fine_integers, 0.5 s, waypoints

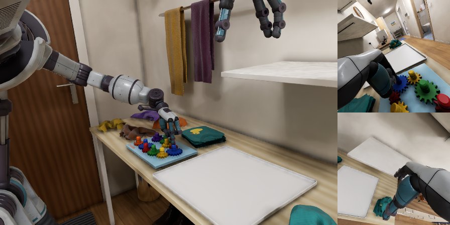R 563 -353 527, 0 0 -100, 100 0 0, 119, tips 21 -14 152, 30 130 154, 6 130 155. L 569 178 79, -2 -35 -94, -22 92 -33, 0, tips 30 -54 100, 26 -60 154, 9 -54 93. Camera 165 -845 518, 35 90 -26, 92 -38 -8
56337,-35258,52697,22204,22203,29,11900,2130,-1359,15191,2994,12960,15360,574,13027,15451,56855,17784,7919,3237,-30173,5360,0,2978,-5439,9983,2573,-6031,15365,875,-5433,9308

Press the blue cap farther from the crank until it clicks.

56605,-35256,52495,22217,22220,4,11900,2125,-1353,15192,2996,12954,15362,572,13023,15453,56759,17810,6356,3234,-30136,5256,0,2975,-5450,9967,2567,-6011,15376,893,-5423,9310
